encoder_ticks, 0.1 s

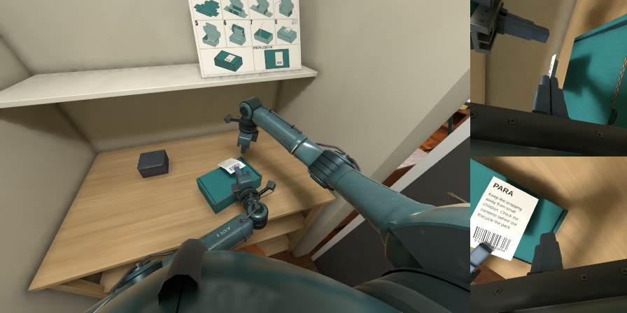R joints 59 19 -46 65 48 -96 -34, 603 -177 161, 12 5 -99, 88 -46 8, 0. L joints 29 -12 -73 69 -59 -73 1, 513 -127 143, 99 3 -12, -12 -5 -99, 0. Torso joints 475. Base. Head -14 43. Camera 110 -20 608, 71 -17 -68, -24 -97 0
2724,2269,1525,2788,2598,958,1666,0,2378,1913,1223,2831,1380,1219,2063,0,475,0,0,2048,1892,2538

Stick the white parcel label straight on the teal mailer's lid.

2723,2265,1524,2789,2597,958,1670,2,2379,1913,1209,2814,1416,1221,2081,2,475,0,0,2048,1892,2538
